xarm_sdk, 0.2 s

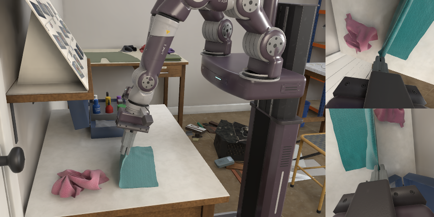R 480 4 117, 45 21 -87, 89 -6 44, 5. L 511 244 123, 26 3 -96, -96 0 -26, 2. Base. Camera 612 1099 574, -23 -91 -35, -97 23 3
right.set_servo_cartesian([479.7, 4.0, 117.0, 153.0, -12.1, 92.5])
right.set_gripper_position(44)
left.set_servo_cartesian([510.8, 244.1, 122.9, -164.7, 1.8, -89.3])
left.set_gripper_position(17)
base.move(0.0, 0.0, 0.0)

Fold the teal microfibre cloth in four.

right.set_servo_cartesian([495.4, 0.1, 117.0, 153.1, -11.5, 92.5])
right.set_gripper_position(0)
left.set_servo_cartesian([529.7, 243.8, 127.8, -163.7, 1.7, -89.3])
left.set_gripper_position(30)
base.move(0.1, -0.2, 0.0)
